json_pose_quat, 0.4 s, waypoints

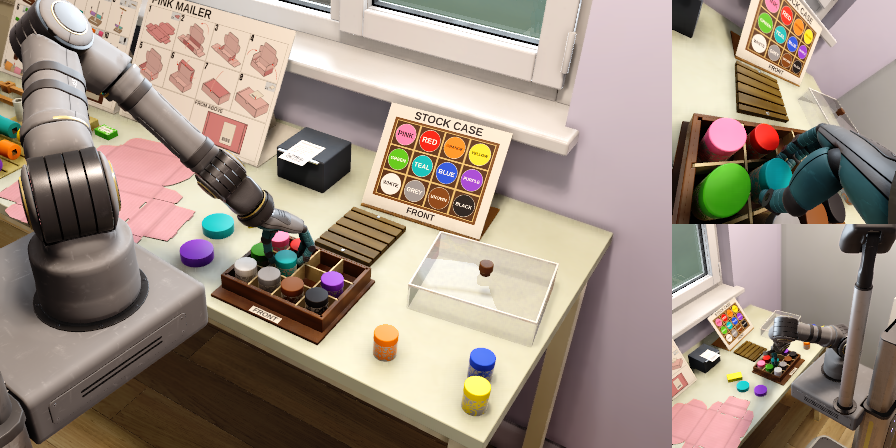R 427 -16 56, 0 3 -100, 77 -64 -2, 33, tips 13 15 104, 18 61 105, 3 61 105. Base. Camera -359 -742 894, 64 50 -58, 63 -78 2
{"arm": {"position": [0.427, -0.016, 0.056], "rotation": [0.012, -0.905, -0.425, -0.004], "gripper": 0.033, "thumb": [0.013, 0.015, 0.104], "index": [0.018, 0.061, 0.105], "middle": [0.003, 0.061, 0.105]}, "base": [0.000, 0.000, 0.000]}

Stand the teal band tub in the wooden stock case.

{"arm": {"position": [0.427, -0.015, 0.050], "rotation": [0.012, -0.905, -0.425, -0.005], "gripper": 0.018, "thumb": [0.014, 0.028, 0.102], "index": [0.017, 0.052, 0.104], "middle": [0.004, 0.055, 0.104]}}
